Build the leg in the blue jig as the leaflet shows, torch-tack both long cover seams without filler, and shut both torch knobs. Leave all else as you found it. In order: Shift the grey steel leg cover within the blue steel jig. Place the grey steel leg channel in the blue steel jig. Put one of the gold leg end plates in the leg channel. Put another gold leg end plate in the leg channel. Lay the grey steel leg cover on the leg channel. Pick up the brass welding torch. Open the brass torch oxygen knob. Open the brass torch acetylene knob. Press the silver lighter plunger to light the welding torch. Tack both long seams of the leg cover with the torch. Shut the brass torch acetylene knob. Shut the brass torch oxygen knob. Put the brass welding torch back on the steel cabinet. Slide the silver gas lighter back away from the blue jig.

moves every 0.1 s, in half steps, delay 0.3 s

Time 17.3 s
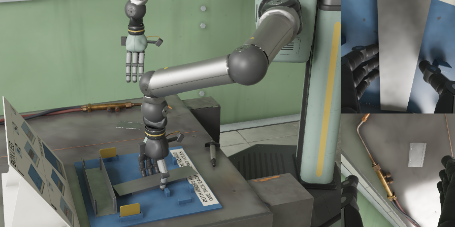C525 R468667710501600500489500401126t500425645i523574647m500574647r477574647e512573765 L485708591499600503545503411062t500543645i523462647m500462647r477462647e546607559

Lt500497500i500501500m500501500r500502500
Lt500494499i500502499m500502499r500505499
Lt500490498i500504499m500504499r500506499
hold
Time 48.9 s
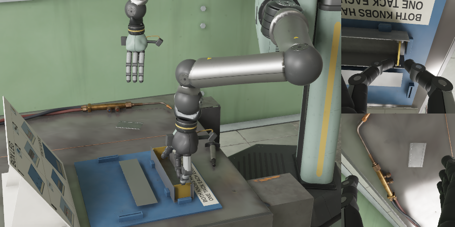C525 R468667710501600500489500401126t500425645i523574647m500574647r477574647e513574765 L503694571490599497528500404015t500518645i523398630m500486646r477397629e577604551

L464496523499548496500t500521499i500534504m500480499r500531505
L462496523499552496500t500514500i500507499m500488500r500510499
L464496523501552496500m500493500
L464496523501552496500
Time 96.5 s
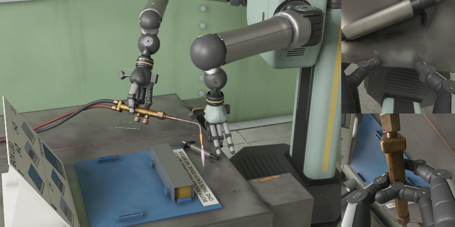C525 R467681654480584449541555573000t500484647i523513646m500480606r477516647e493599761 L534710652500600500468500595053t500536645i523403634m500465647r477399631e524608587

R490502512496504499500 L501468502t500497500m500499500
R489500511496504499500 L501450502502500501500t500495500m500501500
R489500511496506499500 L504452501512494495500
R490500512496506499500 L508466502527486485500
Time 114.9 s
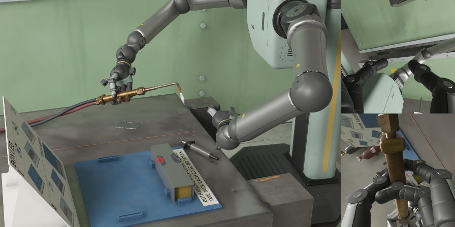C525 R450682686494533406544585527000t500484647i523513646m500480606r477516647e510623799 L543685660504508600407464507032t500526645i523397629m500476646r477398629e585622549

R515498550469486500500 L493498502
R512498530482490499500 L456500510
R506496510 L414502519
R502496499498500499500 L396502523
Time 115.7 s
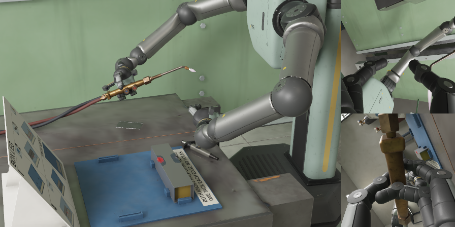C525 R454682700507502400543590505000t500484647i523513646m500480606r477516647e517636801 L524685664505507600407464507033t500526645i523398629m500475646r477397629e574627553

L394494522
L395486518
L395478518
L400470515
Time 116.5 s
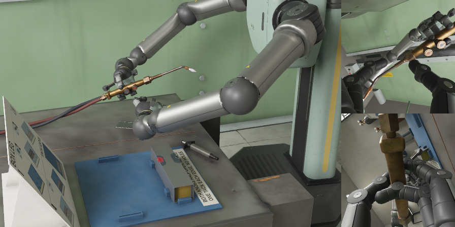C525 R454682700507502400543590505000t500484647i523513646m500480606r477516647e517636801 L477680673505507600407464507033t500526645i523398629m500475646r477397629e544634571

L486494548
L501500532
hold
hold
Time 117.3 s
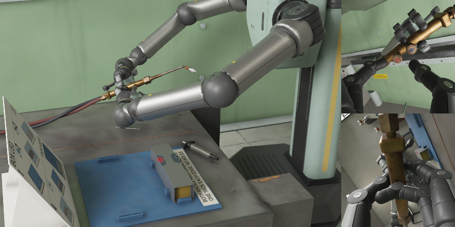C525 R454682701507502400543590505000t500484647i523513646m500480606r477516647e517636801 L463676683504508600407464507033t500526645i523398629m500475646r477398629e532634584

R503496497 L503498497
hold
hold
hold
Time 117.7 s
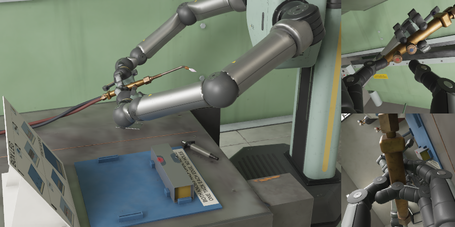C525 R454682700507502400543590505000t500484647i523513646m500480606r477516647e517636801 L463676683504508600407464507033t500526645i523398629m500475646r477398629e532634584

L507496521501496504500t500496500m500503500
L509492540502494507500t500493500m500507500
L509494536501496504500t500490500m500510500
L504498522t500494500m500505500
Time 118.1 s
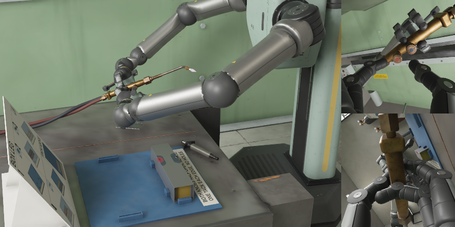C525 R454682700507502400543590505000t500484647i523513646m500480606r477516647e517636801 L463676683504508600407464506033t500526645i523398629m500475646r477397629e533634584

L501500511t500491497i500501501m500512496r500502502
L502498507t500499500i500500499m500501500r500500501
Lt500498499m500502499
L503498505t500487495i500501501m500519492r500503503
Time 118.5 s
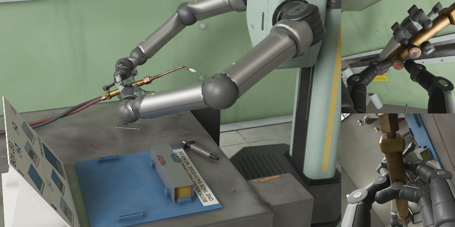C525 R454682700507502400543590505000t500484647i523513646m500480606r477516647e517636801 L464675690501507600408461504017t500518645i523398629m500483646r477398629e533635585

L501498502501500502500t500475488i500503502m500536480r500505505
L502498501501500511500t500470483i500505504m500542472r500507506
L501496498501502542500t500471484i500507505m500541473r500508506
L501496498500506573500i500506505
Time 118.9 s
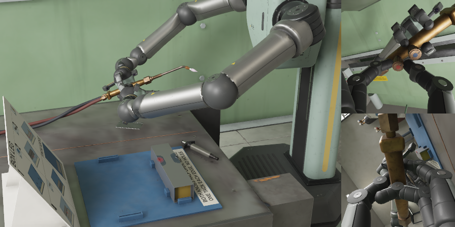C525 R454682700507502400543590505000t500484647i523513646m500480606r477516647e517636801 L464675691501507600408461504013t500516644i523401632m500485645r477400631e532636585

L502498499500506587500i500507505r500506504
L502498499502506590500i500507504r500506504
L502498499502506590500i500504503r500507504
L502496501500506587500i500504502
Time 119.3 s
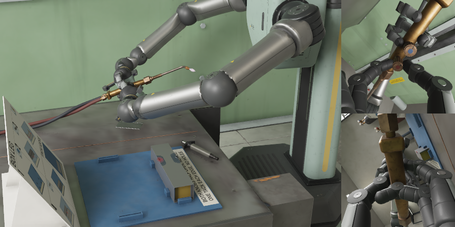C525 R454682700507502400543590505000t500484647i523513646m500480606r477516647e517636801 L464675691501507600429429506011t500515644i523407637m500486645r477408638e532634585

L502498501500506587500i500504502r500504502e484480512
L501498498502508590500i500502501r500505502
L501498498502508590500i500503501r500505502
L502498499501506584500i500503502r500505502
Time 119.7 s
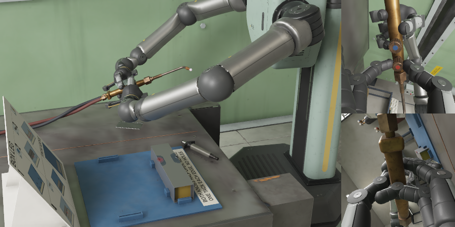C525 R454682700507502400543590505000t500484647i523513646m500480606r477516647e517636801 L464675691501507600490401507011t500515644i523414641m500486645r477415642e530630586

L502498499500502550500
Li500503502m500541472r500503501
L500496500501500504500i500501500r500502501
hold
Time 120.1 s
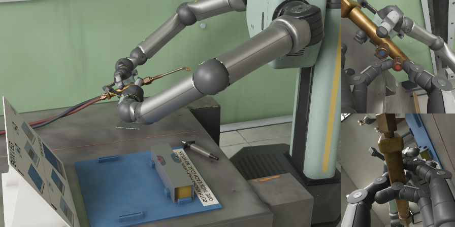C525 R454682700506502400542590504000t500484647i523512646m500480606r477517648e517636801 L464675691501507600550414506011t500515644i523417643m500486645r477420644e527626588

hold
Lt500477488i500502501m500535479r500502501
Lt500485493i500503501m500525488
L503498497t500495498i500501501m500509497r500501500
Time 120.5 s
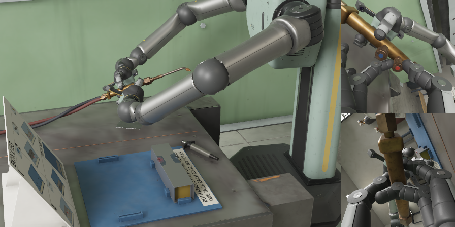C525 R454682700506502400543590505000t500484647i523512646m500480606r477517648e517636801 L464675691501507600553416506011t500515644i523419644m500486645r477422645e526626588

L504498495t500501500i500499499m500501500r500499499
L504498495i500498499m500500499
L503498490m500500499
L502496484t500500499m500500499r500499500
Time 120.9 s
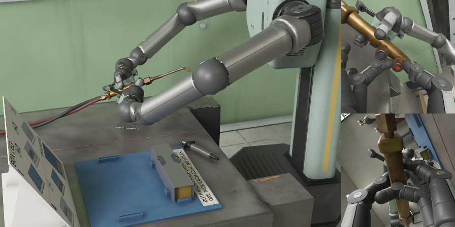C525 R454682700507502400543590505000t500484647i523512646m500480606r477517648e517636801 L464675691501507600553416506013t500516644i523421645m500485646r477424646e526626588

L500496477500500494500t500502500m500498500
L498498477501498461500t500508500i500493496m500494500r500492497
L495500480500494427500t500508501i500486492m500493501r500487493
L491502487500494413500t500507501i500485490r500486492
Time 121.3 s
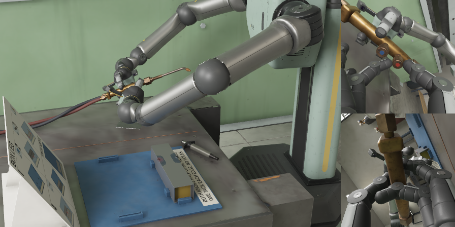C525 R454682700506502400543590505000t500484647i523512646m500480606r477517648e517636801 L464675688501507600553415506016t500517644i523419644m500483645r477422645e527626587

L488502492498494410500i500487491m500497501r500487491
L484506498498494410500i500490492r500488492
L484504500498494412500t500502500m500499500r500491493
L485506502498494410500r500493495
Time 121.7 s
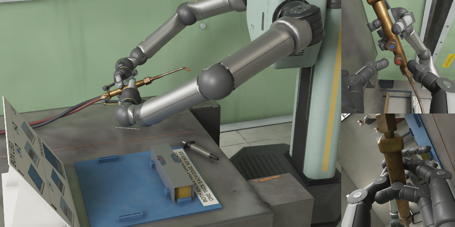C525 R454682700506502400543590505000t500484647i523512646m500480606r477517648e517636801 L462675684501507600501400507029t500524645i523407636m500477646r477410638e530628585

L485504502498492410500i500498498
L491504504498492410500
L495502505499494416500
L497500503500496450500
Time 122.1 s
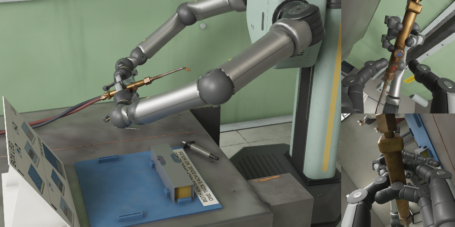C525 R454682700507502400543590505000t500484647i523512646m500480606r477517648e517636801 L459677684502507600437423506032t500526645i523399630m500476646r477399630e530633587

L500498500
hold
hold
L503498511499496504500t500499500m500501500
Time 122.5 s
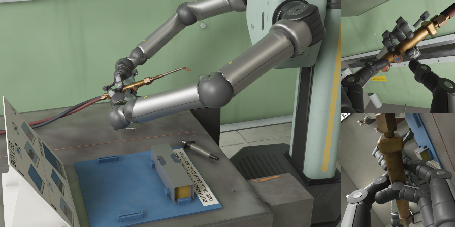C525 R454682700507502400543590505000t500484647i523512646m500480606r477517648e517636801 L457678685501507600408462504032t500526645i523398629m500476646r477397629e530636589

L506498524498494506500t500495500m500505500
L506498524499496504500t500492500m500508500
L501498517t500489500m500511500
L501500511t500497499m500505498
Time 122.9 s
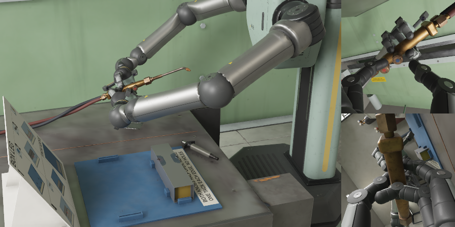C525 R454682700507502400543590505000t500484647i523512646m500480606r477517648e517636801 L457678687499507600408460502032t500526645i523398629m500476646r477397629e530637589

L502498507t500487495i500503503m500520492r500503503
L503498505t500478489i500505504m500533481r500506505
Lt500471484i500506505m500541473r500506505
L502498501499500502500t500472485i500506505m500539474r500506505
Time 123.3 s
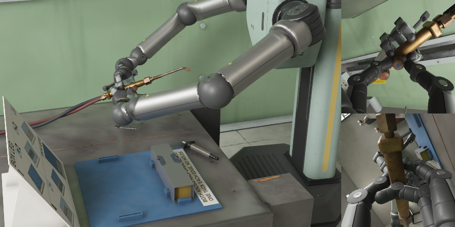C525 R454682700506502400543590505000t500484647i523512646m500480606r477517648e517636801 L457678690498508600409459501016t500518644i523398629m500484646r477397629e530637590

L500498500499500510500i500506505m500539474r500506505
L501496498499504541500i500507505r500506505
L502496499498506572500i500507505r500506504
L502498501498506587500i500507504r500504503
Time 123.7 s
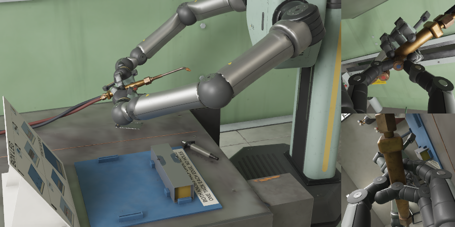C525 R454682700507502400543590505000t500484647i523512646m500480606r477516648e517636801 L457678691498508600409458502011t500516643i523404634m500487645r477404635e530637590

L502498501499508591500i500507504m500540474r500503502
L500498500499508591500i500507504r500503502
L501498498500508589500i500507504r500501501
L502496499498506589500
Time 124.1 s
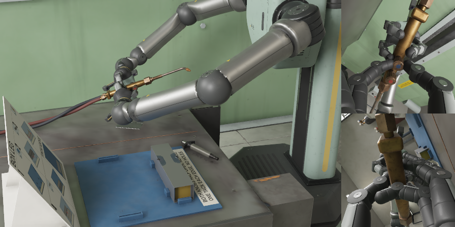C525 R454682700507502400543590505000t500484647i523512646m500480606r477516648e517636801 L457678691498508600444417506011t500516643i523412640m500487645r477410639e529635590

L502498499498506589500
L502498501498508589500
L502498501499508583500
L501496498500504552500
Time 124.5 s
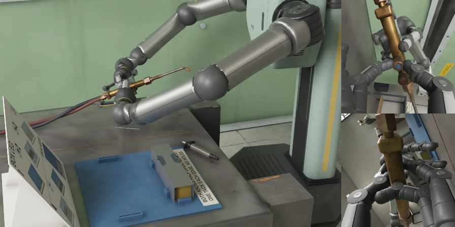C525 R454682700507502400543590504000t500484647i523512646m500480606r477516648e517636801 L457678691498508600509401508011t500515643i523419644m500486645r477411640e527632591

hold
L502496501499500504500
L502498501499500502500
hold
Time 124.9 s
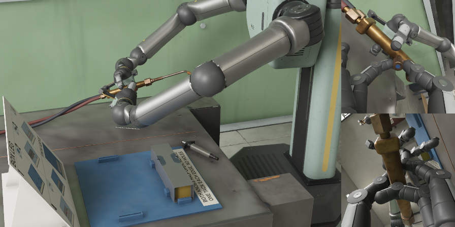C525 R454682700506502400542591504000t500484647i523511646m500480606r477517648e517636801 L457678691498508600554416508011t500515643i523420645m500486645r477412641e525630593

Lt500480490m500533481
L501496496t500493497m500512495
Lt500501500m500500501r500499500
L502496494m500499500
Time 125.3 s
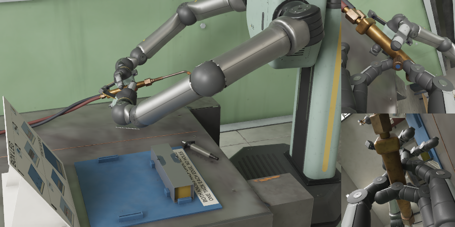C525 R454682700506502400542591504000t500484647i523511646m500480606r477517648e517636801 L457678691498508600554416508011t500515643i523420645m500486645r477412641e525629593

L503496490t500501500
L503496482m500501499
R499496502502500501500 L503496474t500503500m500499499r500501501
R489502511512498503500 L505494452t500508501i500493496m500493500r500496497
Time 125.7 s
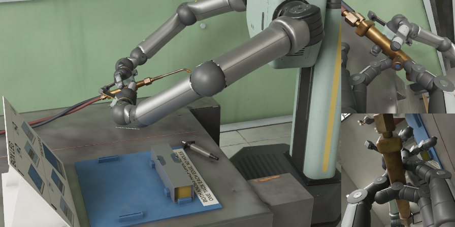C525 R454682700506502400543590504000t500484647i523512646m500480606r477517648e517636801 L457678690498508600555417508016t500517643i523420645m500483647r477413641e525629592

R479506523522494504500 L509494432501500498500t500512501i500487492m500488500r500491493
R475508528527492506500 L515496433497494487500t500515502i500483489m500486501r500493495
R475510528527492508500 L522496452493490473500t500515501i500487491m500487500r500487490
R475510528527492508500 L528496468488486461500t500513501i500489492m500488501
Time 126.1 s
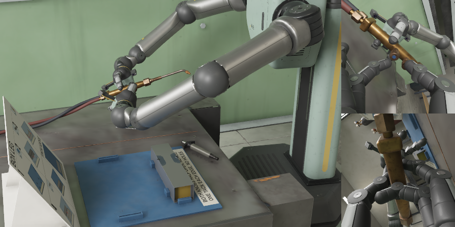C525 R452683702508508401541591510000t500484647i523512646m500480606r477517648e516634801 L458677682498508600555417508023t500521644i523417643m500480646r477411640e527628589

R475510530527494506500 L529500477486484453500m500492500r500493494
R475510528527494506500 L532502482485484450500t500505500i500496496r500496497e520456466
R475510528527492508500 L534500483485482450500i500498498e519454470
R475510528527492508500 L534500483485482450500
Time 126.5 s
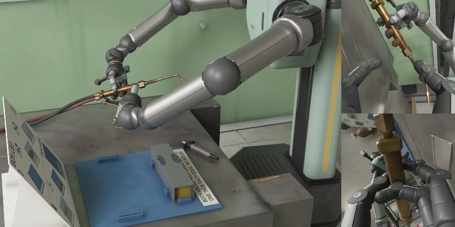C525 R447687709512528405535588531000t500484647i523512646m500480606r477517648e510624798 L462677672492516598533407518053t500536645i523400632m500465647r477400632e533622578

R478510527527494506500 L534500483485484450500
R478510527527494506500 L534500483486484453500i500496496
R475510528527492508500 L534500483486482453500
R476510526527492508500 L532500484484482452500
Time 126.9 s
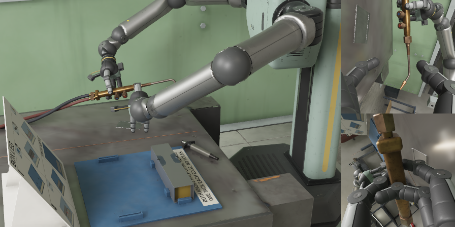C525 R441691715515547413529582550000t500484647i523512646m500480606r477517648e505615793 L469678668487531594492405530059t500539645i523400632m500462646r477398630e538612571

R476510526527494506500 L531500486485484450500i500497498
R478510527527494506500 L532502484487484451500
R476510526527494508500 L532502484486482453500
R476512526527492508500 L532502484484482452500e499476502
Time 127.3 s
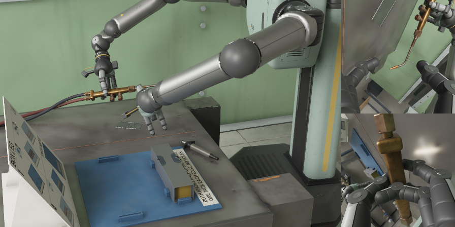C525 R436695722517565426521571567000t500484647i523512646m500480606r477517648e500608786 L476679665489545589454419536059t500539645i523400631m500462646r477398629e542605566

R478510525526494505500 L529504485485484450500e490474507
R489504516516496502500e491506464 L529506485485484450500e487484509
Re495512482 L531506486484482452500e490490506
L538508484482476462500e507490496
